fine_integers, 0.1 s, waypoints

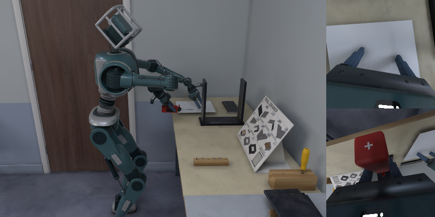R 386 108 108, 67 0 -74, 2 100 1, 42. L 611 372 30, 49 -18 -86, -34 -94 0, 89. Base. Camera 258 -1728 829, 3 93 -36, 100 -3 -1
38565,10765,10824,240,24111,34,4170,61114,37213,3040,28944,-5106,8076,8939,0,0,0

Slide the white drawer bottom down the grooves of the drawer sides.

38576,10746,10913,209,24125,101,3196,58153,36090,2454,28993,-5173,7726,8965,-7,-25,0
